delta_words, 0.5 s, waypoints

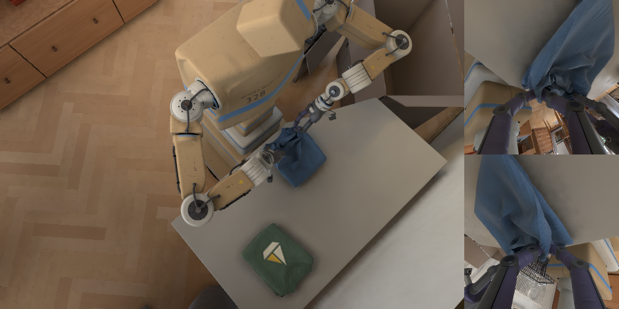R 153 1156 342, 35 83 43, -93 35 8, 0, tips 0 -3 146, 0 13 147. L 238 1156 439, -48 83 -30, -3 -36 -93, 0, tips 0 3 145, 0 -13 145. Base. Camera 1941, -1 96 28, 100 2 0

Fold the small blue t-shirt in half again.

R left 2 down 3 away 11 tipnear 3 cw 7 tipright 8t500523486i500466482 L left 12 down 4 away 2 tipnear 8 ccw 5 tipright 2t500479488i500530484 B500500500
